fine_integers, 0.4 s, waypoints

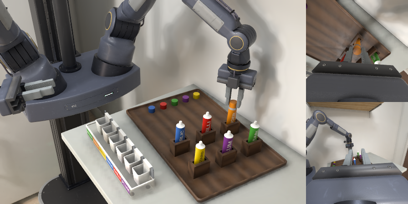R 418 -213 318, 42 90 15, 91 -42 0, 26. L 545 330 134, 0 0 -100, 88 47 0, 25. Base. Camera 1215 -418 782, -70 45 -55, 55 83 -2
41765,-21271,31758,-13831,-8821,-16153,2565,54474,33044,13447,-16209,-26857,-15,2487,0,0,0

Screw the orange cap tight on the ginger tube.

41776,-21279,31752,-13837,-8816,-16145,2565,54496,33131,13383,-15870,-27084,-38,3987,2,18,-1
